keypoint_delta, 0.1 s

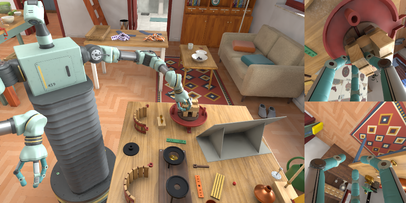R -447 724 403, 3 80 -60, 98 9 17, 40, tips 0 -34 146, 20 11 147, -23 14 146. L 247 795 975, 40 91 5, 0 -6 100, 23, tips 0 31 152, 12 -7 147, -12 -7 147. Base. Camera 940, 2 61 79, 100 -3 0

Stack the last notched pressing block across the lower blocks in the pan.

R500500500495499500504500501t500499501i499500500m500500500 L499501500502501486501499515t500483496i497511496m503511496 B500500500
